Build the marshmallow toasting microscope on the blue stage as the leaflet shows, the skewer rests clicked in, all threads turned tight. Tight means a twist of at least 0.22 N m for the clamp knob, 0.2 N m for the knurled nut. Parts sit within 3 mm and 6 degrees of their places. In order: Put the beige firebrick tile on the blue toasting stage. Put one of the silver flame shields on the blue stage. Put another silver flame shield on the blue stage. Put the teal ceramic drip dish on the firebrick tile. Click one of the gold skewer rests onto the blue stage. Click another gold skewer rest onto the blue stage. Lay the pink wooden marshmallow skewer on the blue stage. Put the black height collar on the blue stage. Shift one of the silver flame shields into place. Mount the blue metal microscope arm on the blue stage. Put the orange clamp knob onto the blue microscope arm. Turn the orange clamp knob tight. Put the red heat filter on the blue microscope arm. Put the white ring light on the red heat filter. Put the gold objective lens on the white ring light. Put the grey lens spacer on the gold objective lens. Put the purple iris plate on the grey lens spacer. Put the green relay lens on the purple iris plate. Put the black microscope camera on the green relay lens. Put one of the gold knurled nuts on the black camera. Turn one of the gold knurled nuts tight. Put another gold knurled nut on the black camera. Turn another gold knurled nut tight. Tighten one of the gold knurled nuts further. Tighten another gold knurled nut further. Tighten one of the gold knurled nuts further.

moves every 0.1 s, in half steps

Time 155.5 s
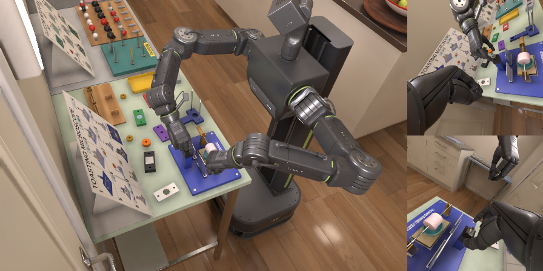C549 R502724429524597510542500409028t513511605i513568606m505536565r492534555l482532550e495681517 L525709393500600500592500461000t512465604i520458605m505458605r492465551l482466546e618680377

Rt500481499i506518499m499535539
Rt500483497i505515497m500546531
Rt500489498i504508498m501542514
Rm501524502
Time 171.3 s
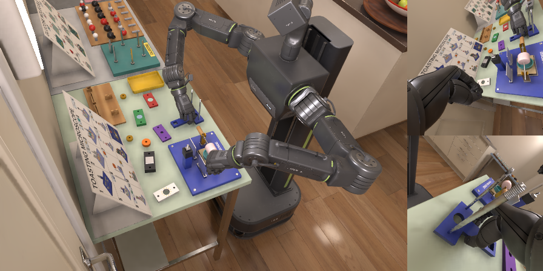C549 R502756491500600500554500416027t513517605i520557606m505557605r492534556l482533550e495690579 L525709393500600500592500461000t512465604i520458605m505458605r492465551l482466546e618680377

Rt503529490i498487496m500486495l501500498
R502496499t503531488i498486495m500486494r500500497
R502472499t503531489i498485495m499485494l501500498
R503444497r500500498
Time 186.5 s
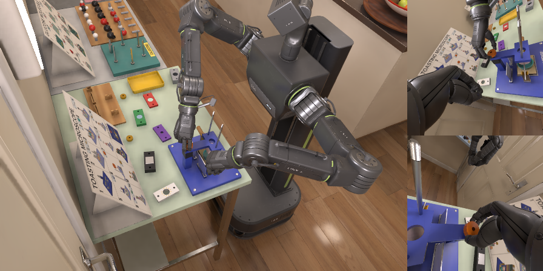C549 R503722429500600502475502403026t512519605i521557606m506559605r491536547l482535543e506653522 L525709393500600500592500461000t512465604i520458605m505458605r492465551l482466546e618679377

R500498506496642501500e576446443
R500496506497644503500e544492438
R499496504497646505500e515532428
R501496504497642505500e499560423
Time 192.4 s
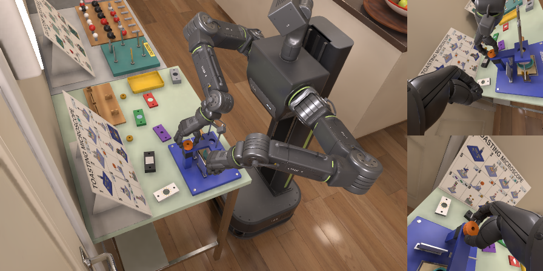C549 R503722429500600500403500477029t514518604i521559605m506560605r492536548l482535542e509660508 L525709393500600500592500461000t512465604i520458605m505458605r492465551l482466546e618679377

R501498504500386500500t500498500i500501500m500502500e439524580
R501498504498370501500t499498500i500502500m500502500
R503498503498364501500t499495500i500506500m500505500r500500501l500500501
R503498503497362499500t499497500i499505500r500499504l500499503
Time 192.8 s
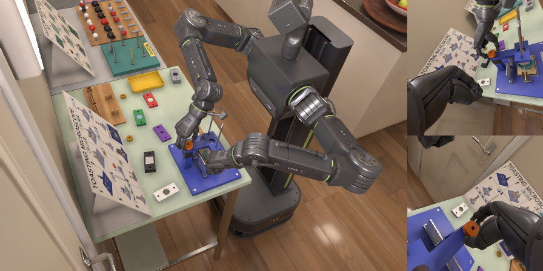C549 R503722429500600501436501423035t514515604i521563605m506563605r492536548l482535543e500665520 L525709393500600500592500461000t512465604i520458605m505458605r492465551l482466546e618679377

R501498502497362499500r500499503l501497504
R499498503496362499500r500498503l500499503
R496496501496364499500r500498503l500500502
R498496501496364499500l500500501e488588474
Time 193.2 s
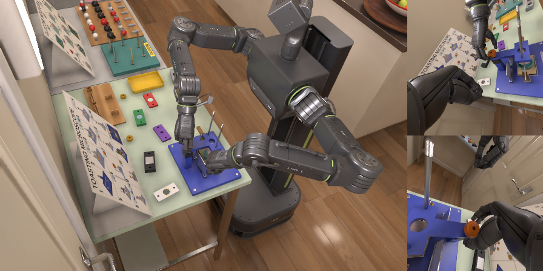C549 R503722430499600502505502400040t513513604i520566605m506566605r492533552l482533547e493678526 L525709393500600500592500461000t512465604i520458605m505458605r492465551l482466546e618679377

R501498502497362497500t499500500r500500502l500500501e506570444
R503498501497368497500l500500501e521538426
R504498501495402497500r500500501l500500501
R504496501495444497500r500500501l501500501
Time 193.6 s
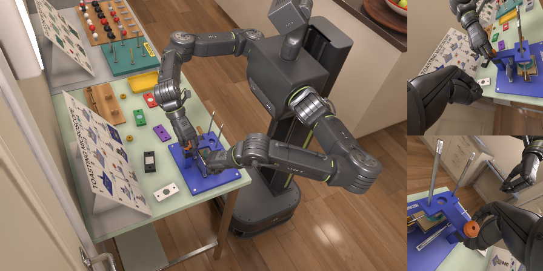C549 R502722429499600501568501427040t513513604i520566605m506566605r492533554l482533548e494686517 L525709393500600500592500461000t512465604i520458605m505458605r492465551l482466546e618679377

Rr500501502l501500502
Rr500501501
R501498504500498500500
hold
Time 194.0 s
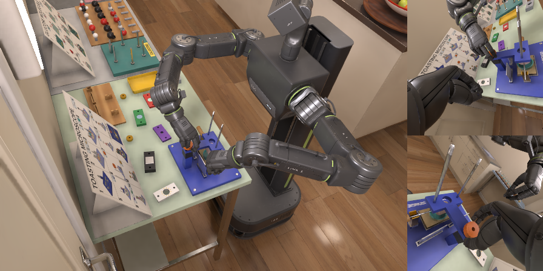C549 R503722429500600500575500434040t512513604i520566605m506566605r492534555l482533550e495687515 L525709393500600500592500461000t512465604i520458605m505458605r492465551l482466546e618679377

hold
Rt500503500i500497500m500497500e502492499
R501498504500502500500t500505500i500495500m500495500
Ri500495500m500495500e503486501
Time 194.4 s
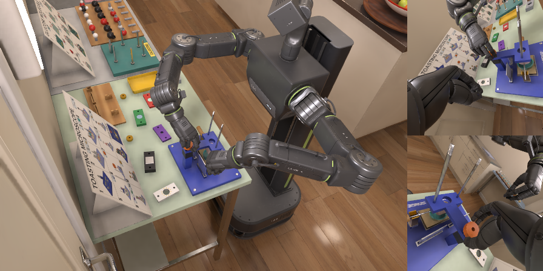C549 R503722429500600500575500434035t513515604i520564605m506563605r492534555l482533550e495686515 L525709393500600500592500461000t512465604i520458605m505458605r492465551l482466546e618679377

R501500504500502500500t500504500i500495500m500495500
Rt500499500i500495500m500495500
R501498502500510500500i500495500m499500500
R499500503500544500500t501504499i500498499m500498499
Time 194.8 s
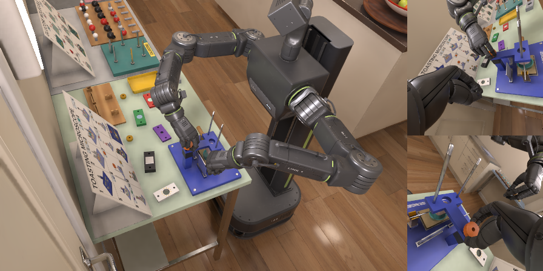C549 R503722429500600500574500433031t512516604i520559606m505560606r492534555l482533550e495685516 L525709393500600500592500461000t512465604i520458605m505458605r492465551l482466546e618679377

R499500503501584502500t501512498i499495498m500495498r500500498l500500499
R499500504499614503500t501518496i499492497m500492497l500500498e493430565
R501498504498628501500i499491498m499491497r500500497
R501496504496632499500i499490498l501500498e538370528
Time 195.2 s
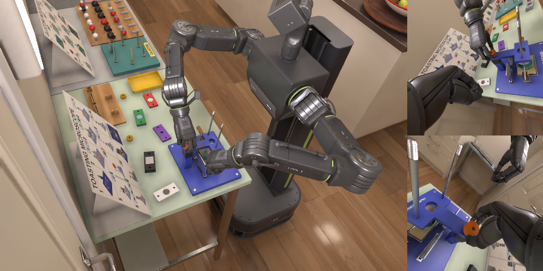C549 R502723429499600502531502405027t513519604i520559605m505559605r492534553l482533548e494676524 L525709393500600500592500461000t512465604i520458605m505458605r492465551l482466546e618679377

R501496504496634499500r500500498l501500498
R501498504496634499500i498491498r500500498e577372472
R502498506496634499500t502516496r500500498l500500498e571412453
R499496504496636501500
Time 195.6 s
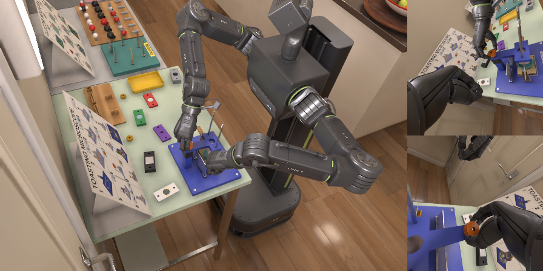C549 R503723429501600501460501409027t511519604i520558605m505559605r492534551l483533546e504656522 L525709393500600500592500461000t512465604i520458605m505458605r492465551l482466546e618679377

R499496504499636503500r500500498l500500498e562470424
R499496504499636503500e541510416
R501496504499630504500e518546417
R501498504499596503500r499501499l500501499
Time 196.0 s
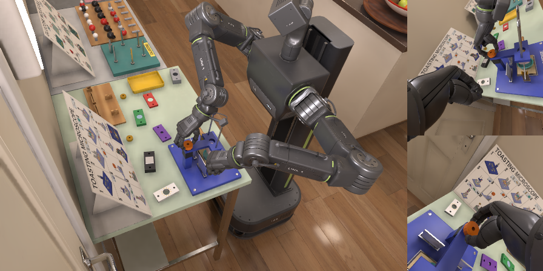C549 R503722429501600500409501459027t513519604i520558605m505559605r492534549l482533544e511655511 L525709393500600500592500461000t512465604i520458605m505458605r492465551l482466546e618679377

R502498506
Re498518482
R502496506501508502500t500510498i499494499m501495499r500501499l500501499
Rt500512497i499493498m500494498
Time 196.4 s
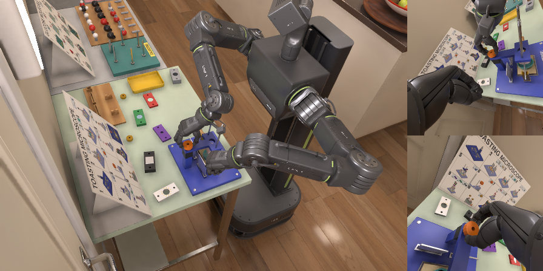C549 R502722429500600500402500482027t513519604i520558605m505559605r491535548l482535543e511658507 L525709393500600500592500461000t512465604i520458605m505458605r492465551l482466546e618679377

Rt500514497i499492498m500493498r500501499
Rt500516496i499491497m500492497r500501499
Rt500512497i499493498m500494498
R501498504500498500500t500504499i500498499m500498499
R501498504500490500500t500499500i500501500m500501500r500499501e485516507
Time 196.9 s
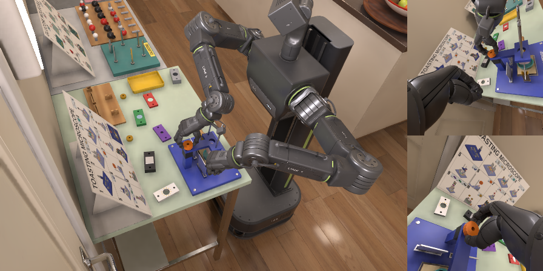C549 R502722429499600500401499483028t513518604i520559605m505559605r492536547l482535543e511659506 L525709393500600500592500461000t512465604i520458605m505458605r492465551l482466546e618679377

R501498504500456500500t500499500i500502500m500502500e466522532
R501498504499418498500t500498500m500502500
R501500504499386498500t500498500i500502500m500502500e439526580
R501498504500370500500t500496500i500505500m500505500r500500501l500500501
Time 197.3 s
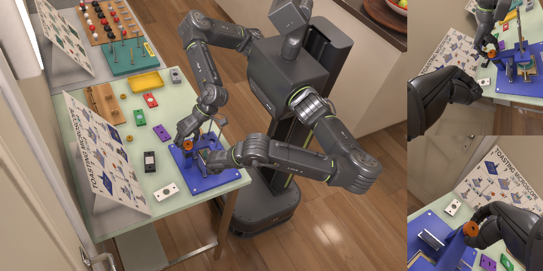C549 R502722429500600501417501444034t513516604i520562605m505562605r492535548l482535543e505662514 L525709393500600500592500461000t512465604i520458605m505458605r492465551l482466546e618679377

R501498504498364501500m500504500r500500503l500499501
R503498503498362501500r500499503l500499503
R501498504498362501500r500499505l501498505
R499498503497364499500
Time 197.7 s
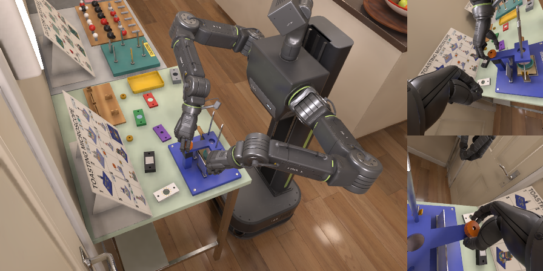C549 R503723430500600502477502403040t513513604i520566605m505566605r492534552l482533547e496670525 L525709393500600500592500461000t512465604i520458605m505458605r492465551l482466546e618679377

R496496501496364499500r500500503l500500503
R498498501495362497500r500500502l500500501e487590471
R501498502495362497500l500500502
R503498501497368497500l500500501e520544429
